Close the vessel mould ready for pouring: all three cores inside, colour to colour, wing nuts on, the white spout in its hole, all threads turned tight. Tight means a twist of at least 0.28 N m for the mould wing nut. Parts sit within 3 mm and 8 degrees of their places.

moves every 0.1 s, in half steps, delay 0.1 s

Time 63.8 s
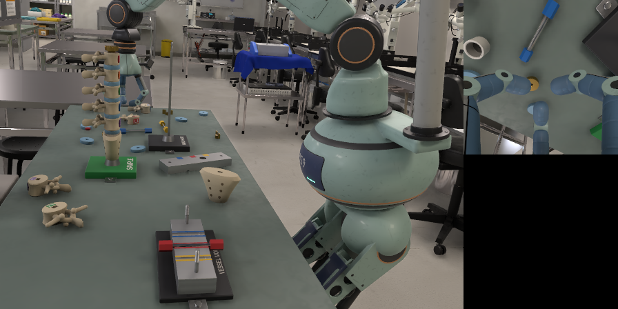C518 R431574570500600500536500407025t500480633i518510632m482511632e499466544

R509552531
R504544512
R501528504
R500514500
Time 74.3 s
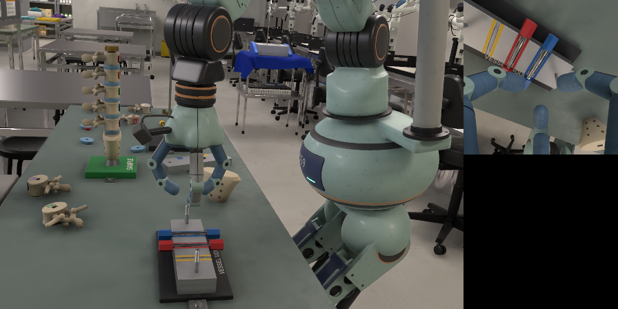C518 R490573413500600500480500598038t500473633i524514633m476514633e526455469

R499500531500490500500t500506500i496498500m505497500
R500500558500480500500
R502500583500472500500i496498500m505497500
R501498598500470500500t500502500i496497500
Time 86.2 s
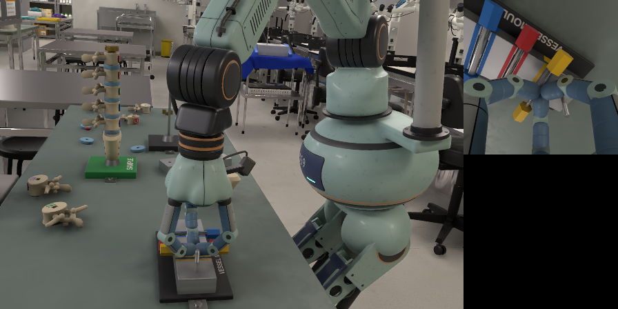C518 R494586393500600500522500402001t500490632i507505632m493504632e527472455

R500512500
R500506500
R500504500
hold
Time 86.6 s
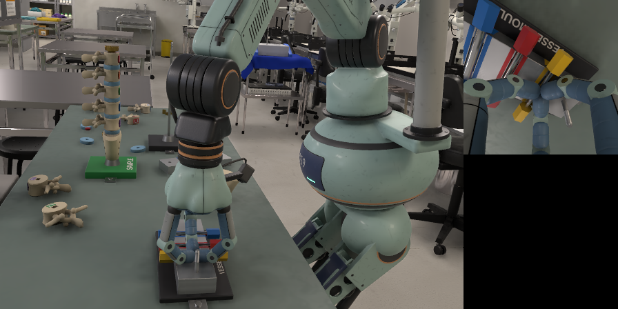C518 R494588393500600500522500402001t500490632i507505632m493504632e526473454

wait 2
R500498500t500502499i498498498m502498498
Rt500494500i505502499m495503499
R500496500t500486501i514507500m486508500
R500494500t500483503i516509501m484509501
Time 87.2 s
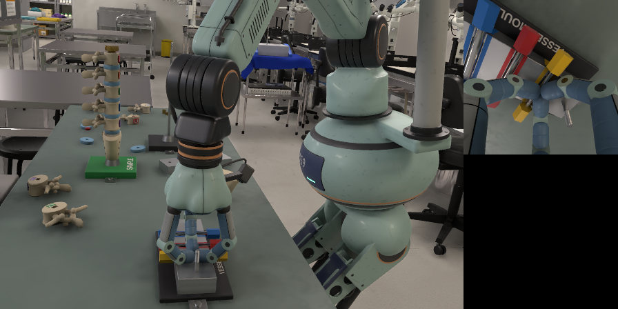C518 R494588393500600500522500402002t500490632i507505632m493504632e526474454

R500486500t500488501m487507501
R500472500
R500450500t500498499
R500438500
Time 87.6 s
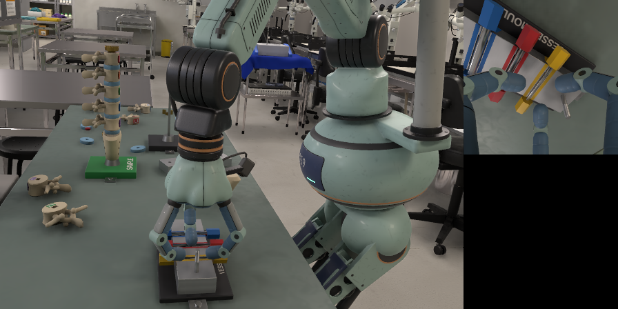C518 R494584393500600500522500402037t500473634i523513633m477513633e527471455

R500446500
R500466500
hold
R500496500
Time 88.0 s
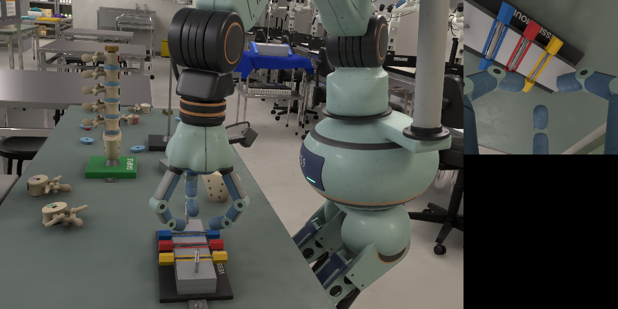C518 R494574393500600500522500402039t500473633i523514633m476514633e528465458

hold
hold
hold
Rt500494505i506503505m494503505
Rt500479513i520512514m480512514
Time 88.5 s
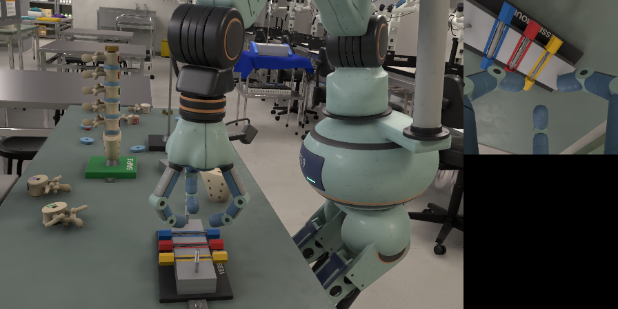C518 R494573393500600500522500402041t500471634i524514634m475514634e529465458

Rt500460515i532519515m468519515
Rt500459509i537521509m463521509
Rt500468501i527515501m474515502
Rt500482498i517510498m483510498
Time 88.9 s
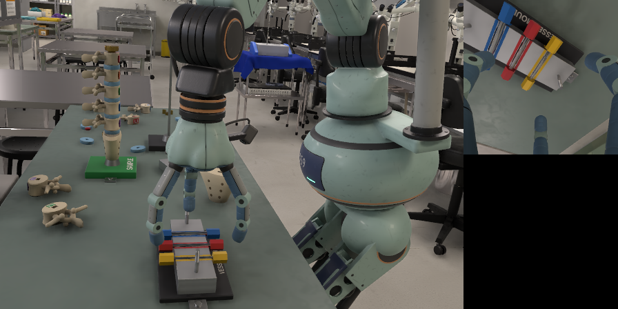C518 R494573393500600500522500402130t500426649i563536649m437536649e529465458

Rt500492498i508505498
Rt500497499
Rt500505499i496497499m504498499
R499492506t500514500i490494500m510494500
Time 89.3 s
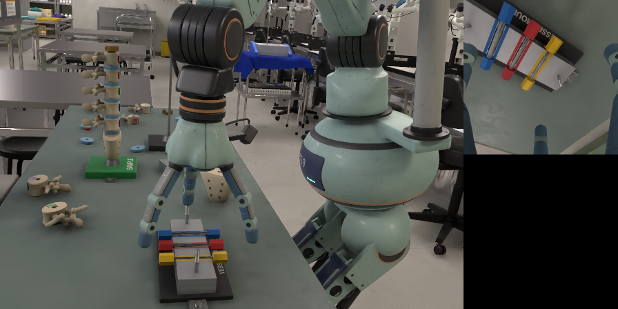C518 R494573393500600500522500402142t500419647i570541647m430541647e529465458

R499482518
R499482547t500509499i491495499m509495499
R498488575t500505499i491495499m509495499
R496492592500498500500t500504500i491495500m509495500
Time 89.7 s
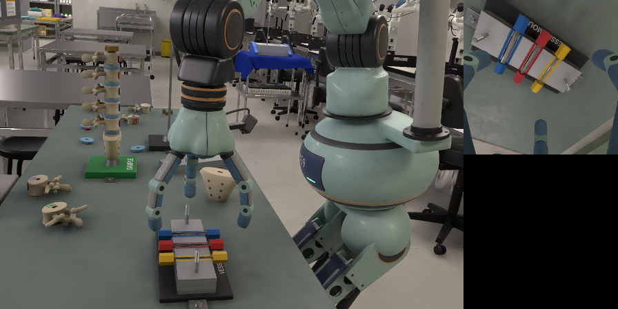C518 R494570403500600500522500402115t500434646i557533647m444533647e529458465

R495496601500494500500t500505500i490494500m510494500
R497498602502492499500t500506500i491495500m509495500
R495498603502490499500t500508500i496498500m504498500
R497500602502490499500t500508500i497498500m503498500
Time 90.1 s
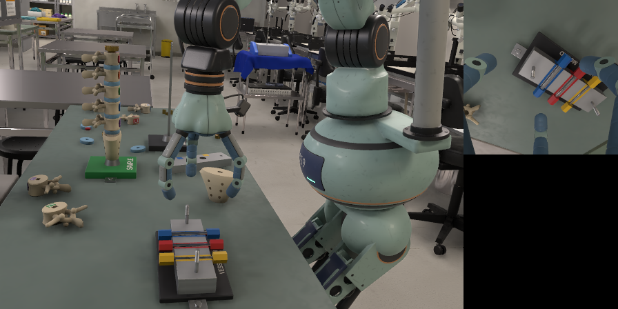C518 R493569423500600499527499404097t500440646i547527647m453527647e529450474

R497500602502490499500t500499500i495497500m505497500
R495500603500490500500t500511500i479488497m521488497
R496500605501490502500t500503500i499500500m501500500
R497500602503490500500t500504500
